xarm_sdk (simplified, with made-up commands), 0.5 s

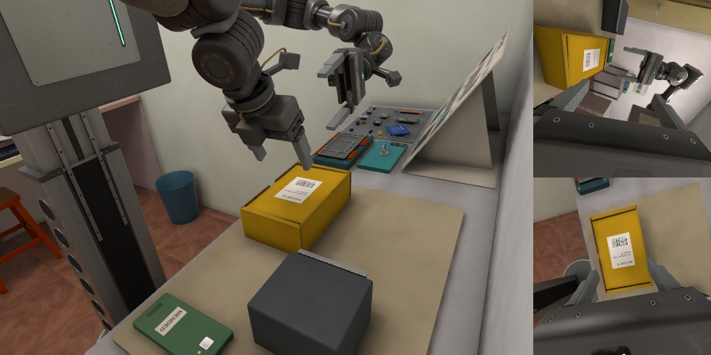R 482 79 165, 2 43 -90, 100 -3 1, 84. L 487 261 210, -8 -96 -26, -1 -26 97, 110. Base. Camera 759 -339 404, -53 70 -48, 83 55 -11
right.set_servo_cartesian([482.2, 79.3, 165.4, 179.5, -25.4, 88.6])
right.set_gripper_position(648)
left.set_servo_cartesian([486.9, 261.1, 209.8, 105.0, 0.6, -4.8])
left.set_gripper_position(850)
base.move(0.0, 0.0, 0.0)

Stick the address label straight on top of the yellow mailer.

right.set_servo_cartesian([480.4, 36.1, 189.7, 179.9, -24.9, 89.0])
right.set_gripper_position(849)
left.set_servo_cartesian([486.5, 261.0, 209.8, 105.0, 0.6, -4.8])
